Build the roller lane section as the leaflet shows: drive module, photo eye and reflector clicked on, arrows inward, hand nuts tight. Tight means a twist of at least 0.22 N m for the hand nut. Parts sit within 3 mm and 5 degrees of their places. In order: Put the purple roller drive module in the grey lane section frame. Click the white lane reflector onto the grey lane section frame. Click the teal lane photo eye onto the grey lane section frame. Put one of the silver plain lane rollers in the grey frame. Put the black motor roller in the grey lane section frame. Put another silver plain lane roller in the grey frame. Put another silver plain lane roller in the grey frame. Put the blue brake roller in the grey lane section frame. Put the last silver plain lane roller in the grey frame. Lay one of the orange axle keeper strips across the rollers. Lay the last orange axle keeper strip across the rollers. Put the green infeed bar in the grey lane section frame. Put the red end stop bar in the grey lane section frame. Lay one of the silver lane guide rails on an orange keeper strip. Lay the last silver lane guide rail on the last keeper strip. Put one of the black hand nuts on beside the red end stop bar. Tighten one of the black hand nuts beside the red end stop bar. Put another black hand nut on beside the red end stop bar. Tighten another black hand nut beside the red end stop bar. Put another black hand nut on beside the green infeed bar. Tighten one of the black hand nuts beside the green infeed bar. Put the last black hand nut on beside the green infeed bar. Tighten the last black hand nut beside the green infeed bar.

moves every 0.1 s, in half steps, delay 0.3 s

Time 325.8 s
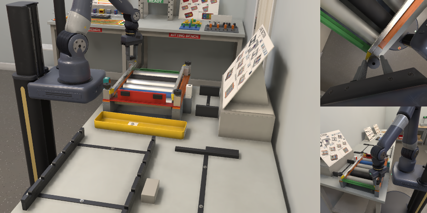C525 R464637690499600500436499423039e424516649

R499500497500392500500
R499500497500392500500
R500500500500392500500
R501498498500392500500
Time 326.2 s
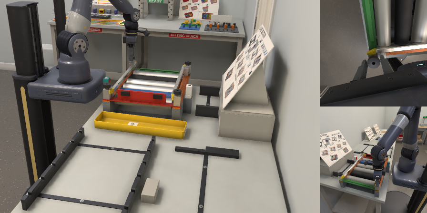C525 R463637690499600499510499401039e424515649

R499498497500392500500
R499500497502392501500
R498500499502392501500
R499500497501390498500
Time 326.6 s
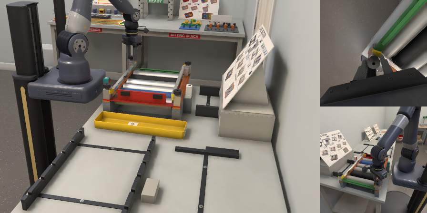C525 R464637690499600499579500438039e424516649

R499498497501390498500
R499498497500392500500
R501498498500394500500
R501500498500394500500
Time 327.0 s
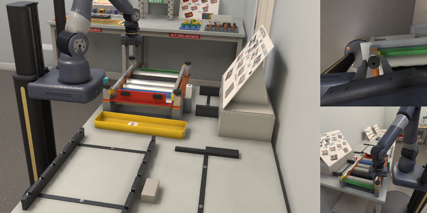C525 R463638690499600500599501515039e424516649

R499500497500392500500
R499498497501392498500
R498498499503398499500
R498500499500438500500
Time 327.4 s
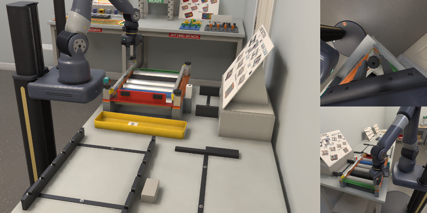C525 R464637690499600499558501581039e424516649

R499500497500478500500
hold
R501498498500500500500
hold
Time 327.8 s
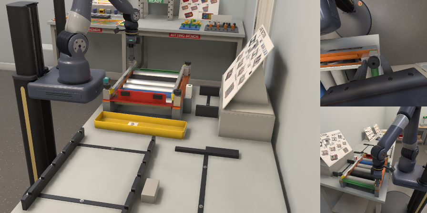C525 R463637690499600500497500600039e424516649

R499500497500502500461
R499500497500512500500
R499498497500528500500
R499498497500560500500
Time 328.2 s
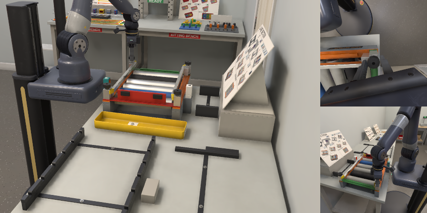C525 R464637690499600499493501600039e424516649

R499498497500590500500
R498500499500606500500
R499500497500610500500
R499500497500606500500
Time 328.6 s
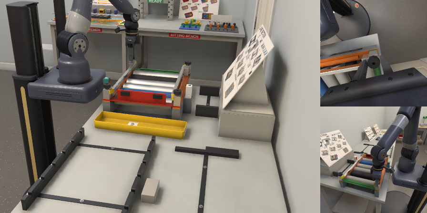C525 R463637689499600499517501599039e424516649

R499500497500606500500
R499500497500610500500
R499500497500608500500
R499500497500606500500
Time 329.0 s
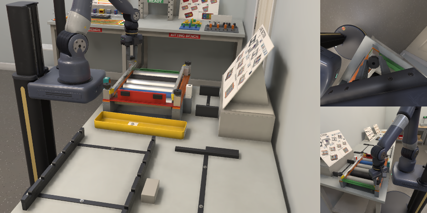C525 R463637690499600500582501558031e424515649

R499500497500608500500
R499500497500608500500
R499500497500610500500
R499500497500608500500
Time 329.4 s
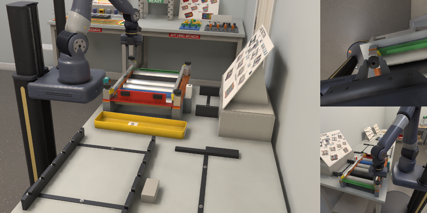C525 R463637690499600500598501481031e424515649

R499500497499608502500
R499500497499608502500
R499500497500608500500
R499500497500606500500
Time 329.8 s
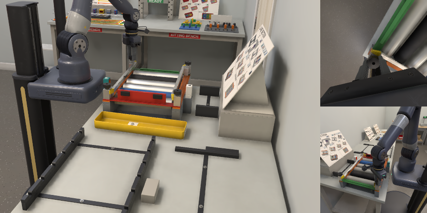C525 R463637690500600500553500415031e424515649

R499500497500608500500
R499500497500610500500
R499500497500608500500
R499500497500608500500
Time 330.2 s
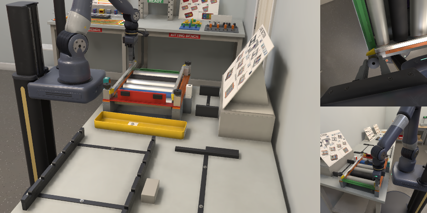C525 R463638690499600500477500403031e424516649

R499500497500608500500
R499500497499610502500
R499500497499608502500
R499500497500608500500
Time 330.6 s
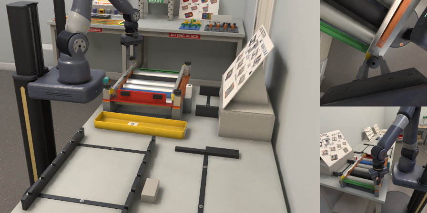C525 R463638690500600500414499449031e424516649

R499500497500600500500
R499500497500564500500
hold
hold
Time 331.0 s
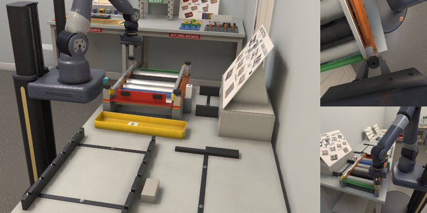C525 R463638690500600500404500528031e424516649

hold
R499500497500488500510
R499500497500472500508
R499500497500440500500
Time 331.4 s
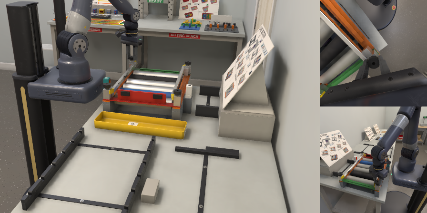C525 R463638690500600500415500553031e424516649

R500498500500410500500
R500498500500394500500
R499498497502392501500
R499498497502392501500
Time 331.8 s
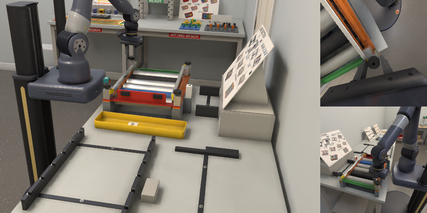C525 R463638689500600499405500533039e424516649

R501500498500390500500
R501500498500392500500
R499498497500392500500
R499498497501394498500
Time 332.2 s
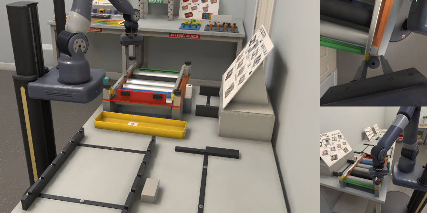C525 R463638689499600500407499464039e424516649

R498500499501392498500
R498500499500390500500
R499498497499392502500
R499498497500394500500
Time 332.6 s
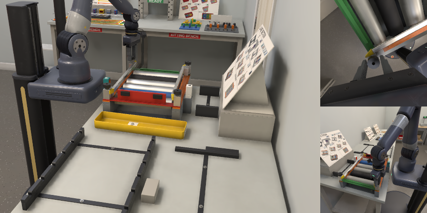C525 R463638689500600499470499405039e424516649

R501500498502392501500
R499500497500392500500
R499498497500394500500
R499498497501392498500
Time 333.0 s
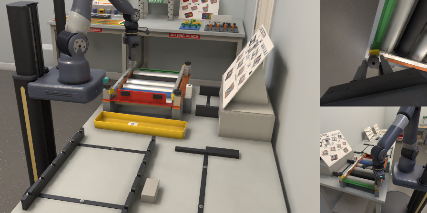C525 R463638690499600499549500413039e424516649

R501498498501392498500
R499500497500392500500
R498500499500392500500
R501500498500392500500
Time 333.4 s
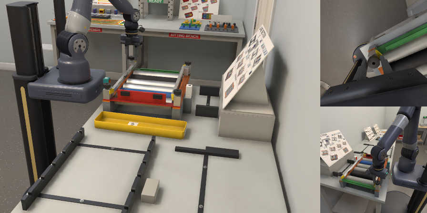C525 R463638689499600500597501475039e424516649

R499498497500392500500
R499498497500394500500
R499498497500392500500
R501500498500394500500
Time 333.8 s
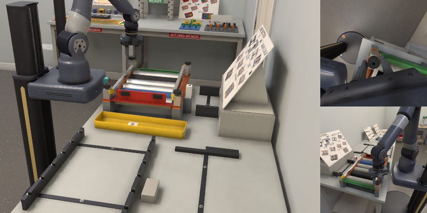C525 R463638690499600500585501553039e424516650

R500500500503398499500
R498498499503438499500
R499498497500478500500
hold
